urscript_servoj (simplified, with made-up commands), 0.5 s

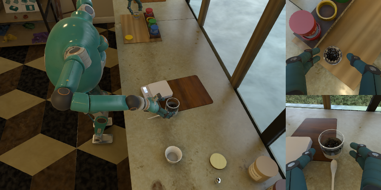R joints 118 121 -123 114 -70 15 -107, 490 -471 71, 80 22 -56, 28 -96 1, 90, tips 0 -56 146, 12 51 147, -12 50 147. L joints 62 115 -63 92 -46 65 -155, 407 524 65, 26 -32 -91, -79 -61 -2, 68, tips 0 44 146, 12 -42 147, -12 -42 146. Torso joints 464. Base. Camera 283 -1107 983, 7 62 -78, 99 -10 1
right: servoj([2.0557, 2.1084, -2.1523, 1.9862, -1.2264, 0.2622, -1.8610])
right: rq_move(74)
right: set_thumb([0.000, -0.056, 0.146])
right: set_index([0.012, 0.051, 0.147])
right: set_middle([-0.012, 0.050, 0.147])
left: servoj([1.0870, 2.0141, -1.1039, 1.6037, -0.8000, 1.1403, -2.7133])
left: rq_move(117)
left: set_thumb([0.000, 0.044, 0.146])
left: set_index([0.012, -0.042, 0.147])
left: set_middle([-0.012, -0.042, 0.146])
set_torso([0.464])
set_base([0.000, 0.000, 0.0000])

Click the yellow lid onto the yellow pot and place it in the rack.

right: servoj([2.0730, 2.3045, -1.9631, 2.0643, -1.2130, 0.5050, -1.8818])
right: rq_move(49)
right: set_thumb([0.000, -0.061, 0.146])
right: set_index([0.012, 0.058, 0.146])
right: set_middle([-0.012, 0.059, 0.147])
left: servoj([1.2400, 2.0605, -1.0476, 1.9053, -0.9933, 1.2041, -2.3299])
left: rq_move(69)
left: set_thumb([0.000, 0.055, 0.145])
left: set_index([0.012, -0.054, 0.146])
left: set_middle([-0.012, -0.054, 0.146])
set_base([0.000, 0.000, 0.0002])
